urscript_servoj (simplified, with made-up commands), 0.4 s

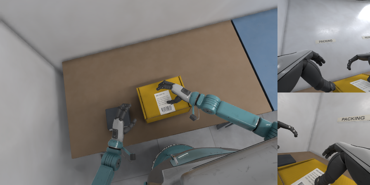R joints 16 23 -51 96 28 -12 29, 421 43 157, 19 70 -69, 80 30 52, 71, tips 6 3 123, 21 89 125, 4 89 125. L joints -26 46 -19 112 40 25 20, 360 212 201, 61 -64 -47, -68 -11 -73, 70, tips 15 -4 124, 21 -89 126, 4 -89 125. Torso joints 487. Base. Camera 131 133 1096, 34 2 -94, -22 -97 -10
right: servoj([0.2764, 0.3943, -0.8870, 1.6838, 0.4838, -0.2038, 0.4980])
right: rq_move(65)
right: set_thumb([0.006, 0.003, 0.123])
right: set_index([0.021, 0.089, 0.125])
right: set_middle([0.004, 0.089, 0.125])
left: servoj([-0.4564, 0.8079, -0.3233, 1.9612, 0.6987, 0.4399, 0.3495])
left: rq_move(69)
left: set_thumb([0.015, -0.004, 0.124])
left: set_index([0.021, -0.089, 0.126])
left: set_middle([0.004, -0.089, 0.125])
set_torso([0.487])
set_base([0.000, 0.000, 0.0000])

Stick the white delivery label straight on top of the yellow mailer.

right: servoj([0.2856, 0.7027, -0.8619, 1.9150, 0.6206, -0.1886, 0.5622])
right: rq_move(70)
right: set_thumb([0.014, 0.004, 0.124])
left: servoj([-0.4568, 0.8088, -0.3237, 1.9603, 0.6985, 0.4415, 0.3503])
left: set_thumb([0.015, -0.005, 0.124])
left: set_middle([0.004, -0.090, 0.125])
set_base([0.000, 0.000, 0.0001])
